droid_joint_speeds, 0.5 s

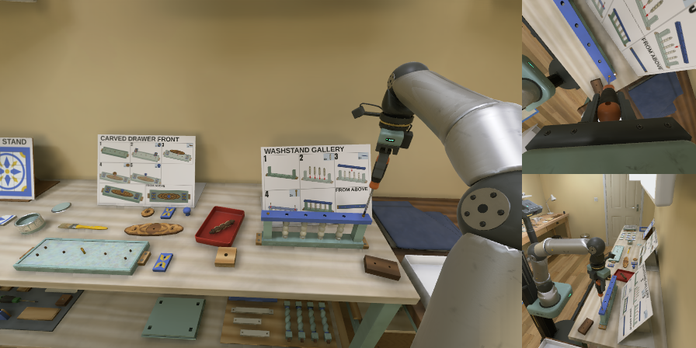R joints 43 23 40 65 -15 97 -69, 534 -149 295, 0 0 -100, 89 -46 0, 31. Torso joints 409. Camera 23 154 584, 86 3 -52, 4 -100 0

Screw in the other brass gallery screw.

[0.24, 0.09, 0.42, 0.06, -0.18, -0.01, -1.97, 0.80, 0.001]
